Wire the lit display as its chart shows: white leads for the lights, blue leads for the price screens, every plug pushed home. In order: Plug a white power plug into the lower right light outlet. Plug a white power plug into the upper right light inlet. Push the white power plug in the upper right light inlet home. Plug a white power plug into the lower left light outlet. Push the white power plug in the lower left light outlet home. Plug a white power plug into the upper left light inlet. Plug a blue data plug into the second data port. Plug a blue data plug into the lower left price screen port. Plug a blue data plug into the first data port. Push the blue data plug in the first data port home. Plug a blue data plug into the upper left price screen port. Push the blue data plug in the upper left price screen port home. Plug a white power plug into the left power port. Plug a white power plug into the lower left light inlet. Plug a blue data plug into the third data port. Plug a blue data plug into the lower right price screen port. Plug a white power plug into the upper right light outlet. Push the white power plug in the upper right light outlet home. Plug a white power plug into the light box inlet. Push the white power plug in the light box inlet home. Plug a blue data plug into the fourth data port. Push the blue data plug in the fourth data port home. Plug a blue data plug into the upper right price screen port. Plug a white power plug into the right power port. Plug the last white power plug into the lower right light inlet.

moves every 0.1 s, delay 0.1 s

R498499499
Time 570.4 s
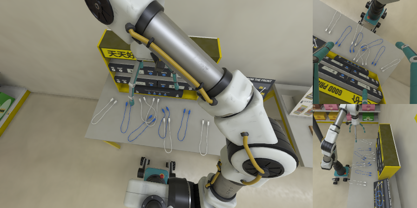C563 R491593318500600500401500514175t500404700i583548700m417548700e545565259

R498499496t500506500i495497500m505497500
R498500493t500512500i490494500m510494500
R498499491t500511500i490494500m510494500e507501501
R498499493t500511500i491495500m509495500
Rt500511500i490495500m510495500
Rt500511500i491495500m509495500
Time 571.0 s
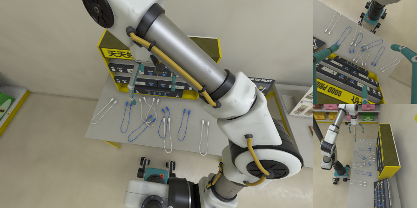C563 R490593316500600500401500514146t500421700i569540700m431540700e546565259

Rt500511500i491495500m509495500
Rt500511500i491494500m509494500
Rt500511500i491494500m509494500
Rt500511500i490494500m510494500
R497499499t500511500i490495500m510495500
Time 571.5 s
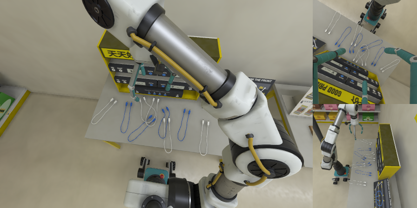C563 R490593316500600500401500514109t500440700i553530700m447530700e546565259

R497498498t500511500i490495500m510495500
Rt500512500i490494500m510494500
Rt500512500i490494500m510494500
Rt500512500i490494500m510494500
Rt500512500i489494500m511494500
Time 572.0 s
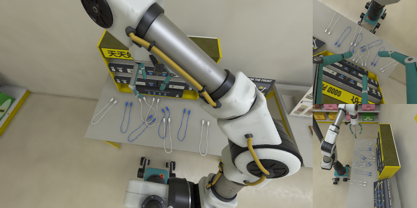C563 R490593316500600500401500514070t500460700i537521700m463521700e546565259

Rt500506500i489494500m511494500
Rt500506500i495497500m505497500
Rt500502499i498499499m502499499 B495500500
Rt500514496i485491495m515491495 B484500500
Rt500501500i498499500m502499500 B470500500
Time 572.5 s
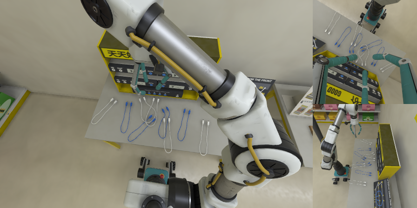C563 R490593315500600500401500514044t500472699i525515699m475515699e546565256

B457500500
B447500500
B440499500
B438499500
B441500499
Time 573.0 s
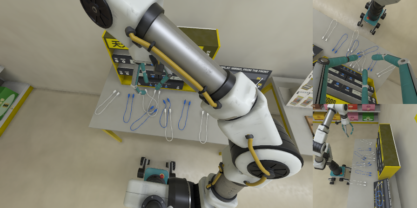C563 R490593315500600500401500514042t500472700i524514700m476514700e546565255

B448500499
B457500500
B469500500
B484500500
hold
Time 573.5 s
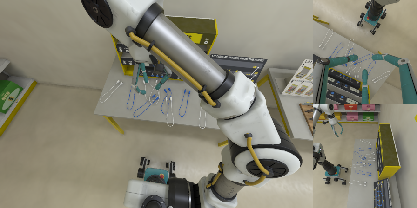C563 R490593316500600500401500514042t500472700i524514700m476514700e546565260

hold
hold
R498498496
hold
hold
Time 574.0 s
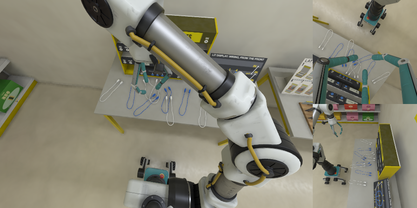C563 R490593316500600500401500514042t500472700i524514700m476514700e546565259

hold
hold
R499501502
R501505507501499499500
R503509515501497498500
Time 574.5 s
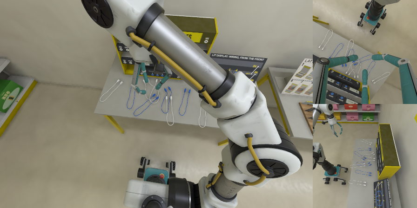C563 R490594317500600500401500514042t500472700i524514700m476514700e546565260

R505514521501496497500
R506519528502494496500e504512524
R508525534502493495500e506516529
R509529540503492495500e507519533
R511534545503490494500e507522535
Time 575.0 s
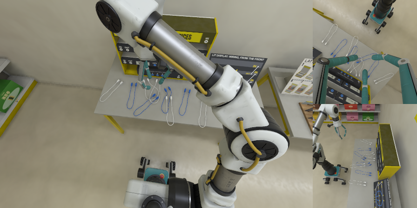C563 R494602329505600503400505505042t500472700i524514700m476514700e548570269

R511539549504489494500e508525538
R511544552504487493500e508530541
R511548555505485492500e509536543
R511553557505483492500e509541545
R510556558505482492500e510546545
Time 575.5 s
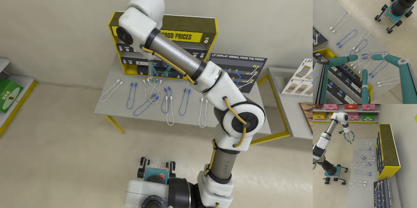C563 R500621352514599510402515486042t500472700i524514700m476514700e551583286

R508560557506481491500e510550544
R506562556507479491500e511555542
R504565554507478491500e510560540
R502565552507477492500e510564537
R500566549507477492500e509567533
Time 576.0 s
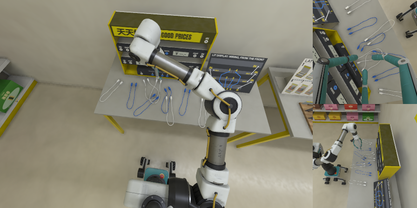C563 R504648377521595523413529460042t500472700i524514700m476514700e555606303

R498565544508477492500
R495565540509477492500e507574526
R494563535510477492500e508580522
R493561530510478492500e506584518
R494558526510479492500e507578510
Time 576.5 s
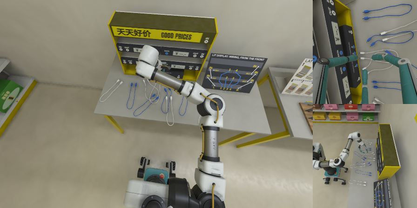C563 R503675396521589541435544438042t500472700i524514700m476514700e558637313

R493553520510480492500e504575505
R493549516510481492500e504573500
R494545512510483492500e503572495
R496542508510485492500e503568492
R498537504510487492500e502564488
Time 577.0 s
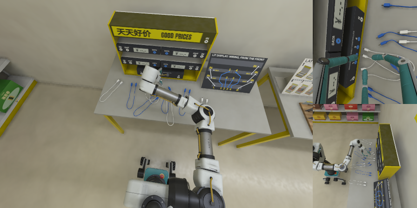C563 R500696404517580558459559430042t500472700i524514700m476514700e560667313

R499533501510488492500e502560486
R500529498509490492500e501555484
R502525497509491493500e501550483
R502521495508493493500e501544483
R503518494507494494500e500539483
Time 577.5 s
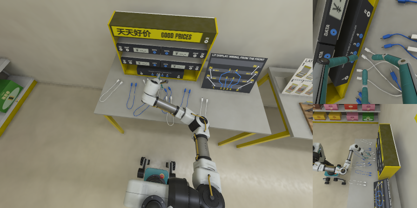C563 R501708405515570570477571434042t500472700i524514700m476514700e560690307

R503515494506495494500e500533484
R503512495505496495500e500527486
R503509495504497495500e500522488
R502507495503498496500e499517491
R501505496e499512493
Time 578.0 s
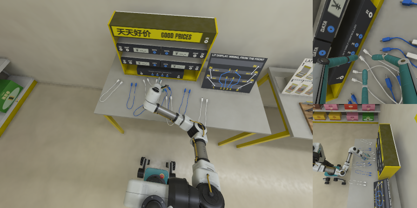C563 R502713403516564575486577437042t500472700i524514700m476514700e560701301

hold
R499500498501500499500
hold
hold
hold
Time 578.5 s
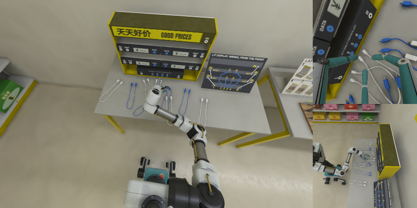C563 R503714403516563576487578438042t500472700i524514700m476514700e560703301

R500502509
R502505519
R503510532500501500500
R505514541
R505519546501501500500
R505521546501501500500
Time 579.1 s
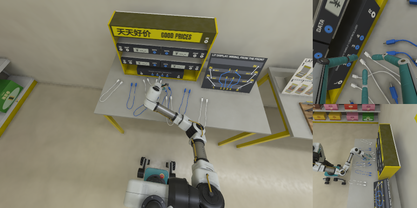C563 R504718414517563575487577438042t500472700i524514700m476514700e556700303

R504524536
R503524525
R501522515
R501517508501500501500
R499510503
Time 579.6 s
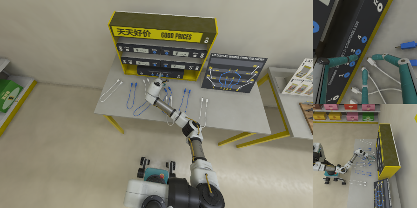C563 R506728427518563576486578439042t500472700i524514700m476514700e551698304

hold
R499500500
hold
hold
hold
hold
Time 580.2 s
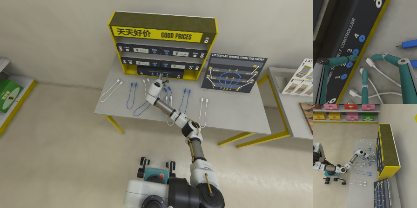C563 R506730428517563576485578439042t500472700i524514700m476514700e551699304

hold
R499498499
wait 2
R500504499500500499500t500505500i496497500m504497500
R499510499
R499513498t500505500i496497500m504497500
R499512498t500505500i496498500m504498500
R500508499t500505500i496498500m504498500
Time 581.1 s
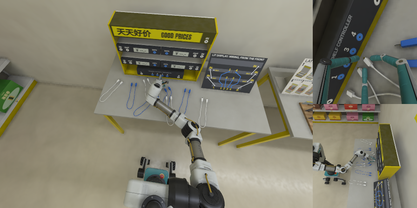C563 R506734428518563576486578439029t500479700i519510700m481510699e551700303

R500505499t500505500i496498500m504498500
R499502499t500505500i496498500m504498500
R499502499t500505500i496498500m504498500
R499502500t500505500i496498500m504499500
R499503500t500505500i496499500m504499500
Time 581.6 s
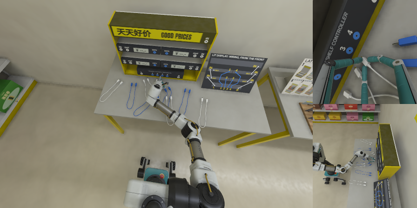C563 R506736428518563576486578439013t500488700i512506699m488506699e551701303

Rt500505500i500501500m500501500
R499502499t500501500i498501500m501501500
Rt500505498i493498498m506498498
Rt500509496i488496496m511495496
Rt500510496i487496496m512496496
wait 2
R499492499i488496496
R499484499
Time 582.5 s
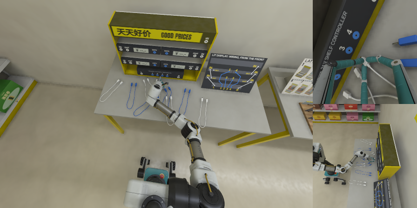C563 R506736428518562576486578439008t500491699i511504699m490504698e550701303

R499482499
Rt500505498i487494495m513495495
hold
hold
hold
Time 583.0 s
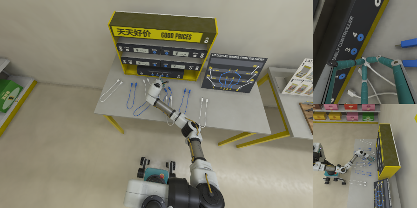C563 R506732428518563576486578439007t500493698i511504699m490505699e551699304

R499489499500500499500t500510497i481492492m519492492
R499480496t500512495i477490490m523490490
R498470484500499498500t500512495i476490489m523489490
R500466470501499497500
R513466465501498496500
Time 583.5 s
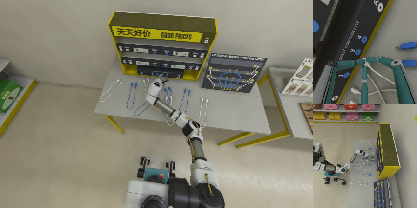C563 R506724424518562576488578439005t500495697i510505699m490505699e554698304

R530469467501498496500t500510496m524490489
R544473476501498496500i476490489
R552475483501498496500
R555474488501498496500
R556474490501498496500
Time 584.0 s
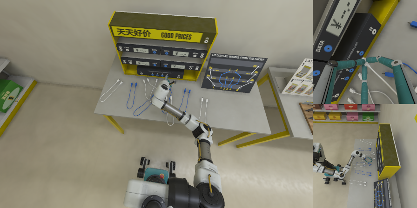C563 R523712414519560578494580440005t500495697i510505699m490505698e573699299

R556474491501498496500
R556474491501498497500
R556475491501498497500
R556474492501498496500t500509497i475491489m525491489
R556475497501498496500
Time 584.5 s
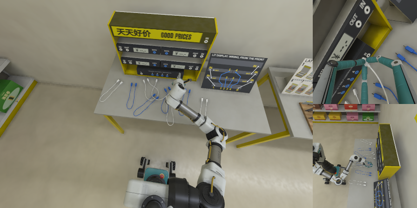C563 R547701411519557580500581442005t500495697i510505699m490505698e591694292

R553476504501498496500e530488485
R540482516501498497500
R524489525
R511495526501499498500
R504497521
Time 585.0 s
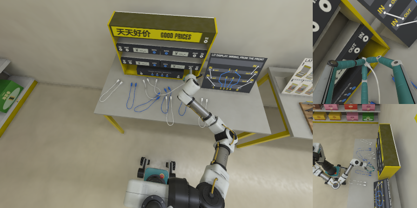C563 R563695417520556581505582442005t500495697i510505699m490505698e597690291

R501498512
Ri474492489m526492489
R499499501
hold
Rt500508497i475492489m525493489
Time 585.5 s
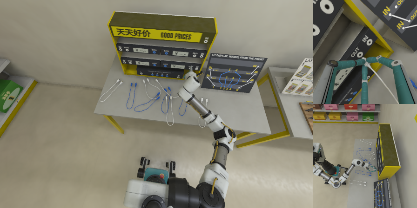C563 R564695421520555581506582443005t500495697i510505699m490505699e596689292

hold
R499500501501500499500
R499501505504500499500
R500502508504500499500t500508498i474493489
R500501509
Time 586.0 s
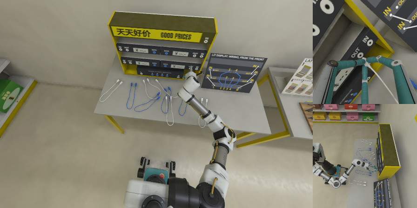C563 R564696422520553582506583445005t500495697i510505699m490505698e596690292

R500499508502500500500t500507498
R499498506
R500498505
R500498504
Rm526492489
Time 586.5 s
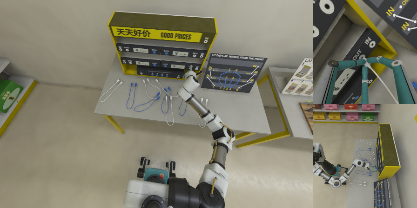C563 R564695425520551583506584447005t500496698i510507699m490506699e595690293

Rm526492489
hold
hold
R499499500
R499500499
R498500496t500505499
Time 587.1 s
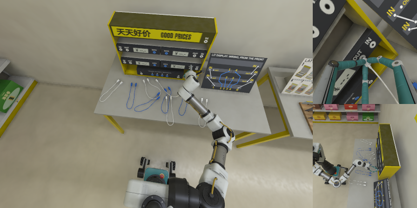C563 R564695426520551583506584447005t500496697i510507699m490507699e595690293

R498499493m527492489
R498499491
R498499491t500505498
R498498492
R498498493
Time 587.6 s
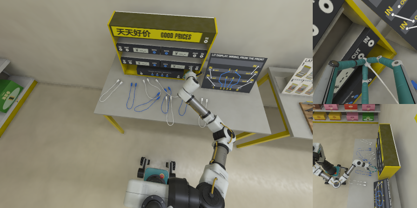C563 R564696423520551583506584447006t500496698i510506699m490506699e596690291

Ri473492488
hold
Rm527493488
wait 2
R499498502502500499500
R499497505503499499500
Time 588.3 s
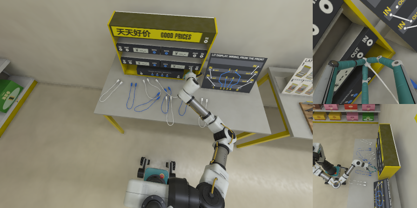C563 R564696422520551583506584447006t500496698i510506699m490506699e597691291

R499498507503499499500
R500498507
R500498506
R499498505501500500500
R499498504
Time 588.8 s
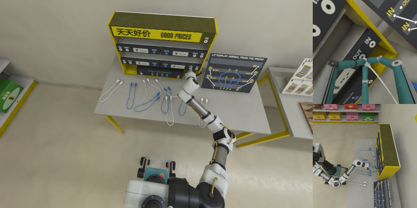C563 R564695425520549585507586449005t500496698i510506699m490507699e596691291

R500499504
hold
hold
hold
R501498503501500506500t500510496i462485480m538486480
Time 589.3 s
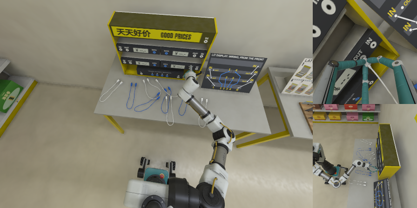C563 R564695426520548585507586449005t500496698i510507699m490507698e595691292

R502498505502500511500t500512495i460484479m540485479
R504498506502500516500m540485479
R504499507502500517500i462486481m538486481
R504498507503500518500
R504499507503500518500t500510497
